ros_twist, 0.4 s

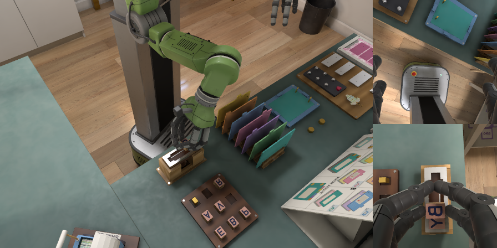R 312 -379 129, -14 -46 -88, -95 31 -2, 0, tips 18 -7 146, 18 6 146, -18 20 147, -18 -19 147. L 346 161 257, 28 -21 -94, 10 -97 24, 126, tips 18 74 147, 18 -74 147, -18 -74 147, -18 74 147. Base. Camera 559 -724 805, -33 49 -81, 82 57 1

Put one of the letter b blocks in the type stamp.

right_twist: {linear: {x: -0.003, y: -0.002, z: -0.021}, angular: {x: 0.00, y: 0.00, z: 0.00}}
right_gripper: {position: 0.000}
right_thumb: {thumb_x: 0.000, thumb_y: 0.000, thumb_z: 0.000}
right_index: {index_x: 0.000, index_y: 0.000, index_z: 0.000}
right_middle: {middle_x: 0.000, middle_y: 0.000, middle_z: 0.000}
right_ring: {ring_x: 0.000, ring_y: 0.000, ring_z: 0.000}
left_twist: {linear: {x: 0.001, y: 0.000, z: 0.000}, angular: {x: 0.00, y: 0.00, z: 0.00}}
left_gripper: {position: 0.126}
left_thumb: {thumb_x: 0.000, thumb_y: 0.000, thumb_z: 0.000}
left_index: {index_x: 0.000, index_y: 0.000, index_z: 0.000}
left_middle: {middle_x: 0.000, middle_y: 0.000, middle_z: 0.000}
left_ring: {ring_x: 0.000, ring_y: 0.000, ring_z: 0.000}
cmd_vel: {linear: {x: 0.000, y: 0.000}, angular: {z: 0.000}}
